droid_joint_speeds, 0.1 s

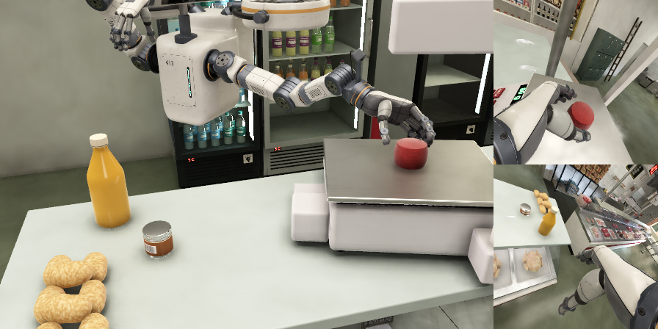R joints 148 9 -83 86 -70 101 -100, 320 56 349, 0 0 -100, 100 0 0, 96, tips 15 -12 123, 21 106 124, 4 106 125, -13 107 122, -28 104 102. L joints 44 74 14 45 9 -54 96, 337 834 209, 70 51 -50, 58 -81 -1, 80, tips 15 -1 125, 21 -95 126, 4 -98 125, -12 -99 122, -28 -98 105. Torso joints 831. Camera 1287 1037 603, -75 -49 -44, -53 85 -4

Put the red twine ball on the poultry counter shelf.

[0.00, 0.00, 0.00, 0.00, 0.00, 0.00, 0.01, 0.00, 0.000, 0.000, 0.000, 0.000, 0.000, 0.000, 0.000, 0.000, 0.000, 0.000, 0.000, 0.000, 0.000, 0.000, 0.000, 0.96, -0.17, -0.55, -0.63, -0.32, 0.34, -0.14, 0.09, 0.000, 0.000, 0.000, 0.000, 0.000, 0.000, 0.000, 0.000, 0.000, 0.000, 0.000, 0.000, 0.000, 0.000, 0.000, 0.000]
